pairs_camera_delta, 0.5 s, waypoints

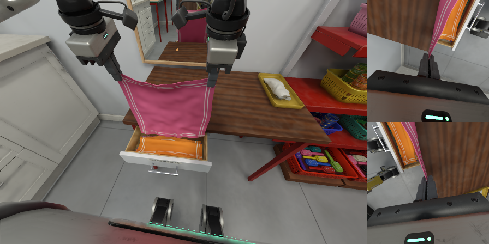R 76 -111 333, 2 47 88, 12 -88 46, 2. L -190 -135 354, -1 47 88, -12 88 -47, 2. Base. Head 8 50. Camera 1163, 0 -64 -77

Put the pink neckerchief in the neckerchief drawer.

R: position x=-11 y=+151 z=+34 rotation rx=-0.3 ry=+0.0 rz=+0.1 grip=-2 | L: position x=-11 y=+151 z=+33 grip=-2 | head pan=-0.1 tilt=+0.0
